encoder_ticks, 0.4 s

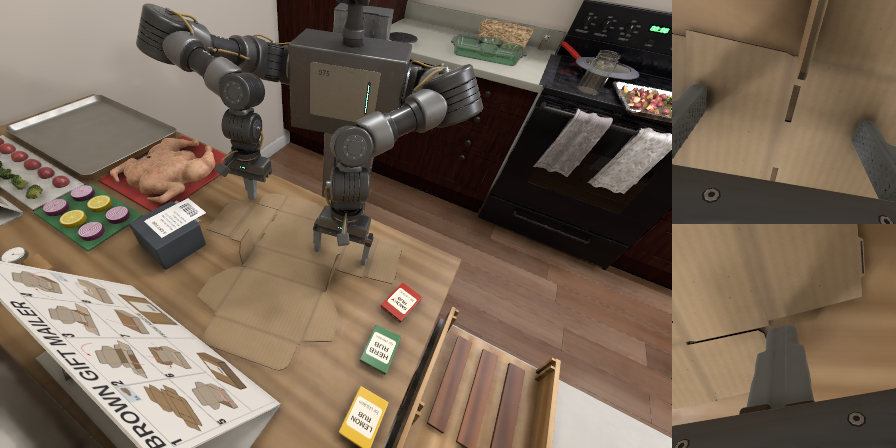R joints 116 23 -114 113 -69 17 2, 484 -166 30, 1 0 -100, -6 -100 0, 0. L joints 112 8 -122 79 -65 25 -23, 605 119 15, 4 0 -100, -7 -100 0, 109. Torso joints 607. Base. Camera 1123 196 642, -69 -13 -71, -24 97 6
3372,2305,756,3328,1264,2241,2069,0,3327,2137,659,2942,1311,2335,1784,109,607,0,0,2048

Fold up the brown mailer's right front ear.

3363,2306,755,3348,1269,2232,2083,0,3320,2134,655,2940,1314,2332,1783,109,607,0,0,2048
